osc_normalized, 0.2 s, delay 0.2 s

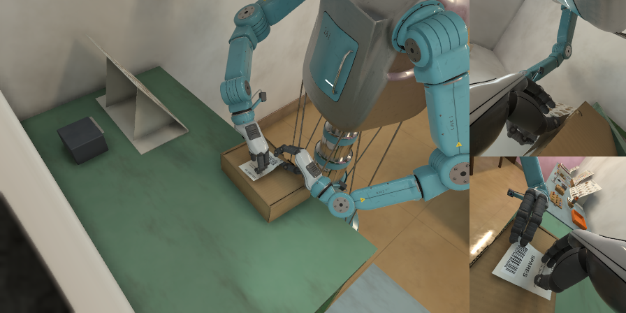R 386 156 103, -5 -1 -100, -16 99 -1, 26, tips 15 27 124, 21 67 125, 4 67 126. L 310 158 104, 46 -76 -47, -17 44 -88, 17, tips 15 -30 124, 22 -62 126, 4 -61 125. Base. Camera 639 766 849, -20 -64 -74, -96 27 2

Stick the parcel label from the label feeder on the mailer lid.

[0.001, -0.001, -0.045, 0.000, 0.000, 0.000, 0.47, 0.000, 0.000, 0.000, 0.000, 0.000, 0.000, 0.000, 0.000, 0.000, 0.000, 0.000, 0.000, 0.000, 0.000, 0.000, 0.64, 0.000, 0.000, 0.000, 0.000, 0.000, 0.000, 0.000, 0.000, 0.000, 0.000, 0.000, 0.000]
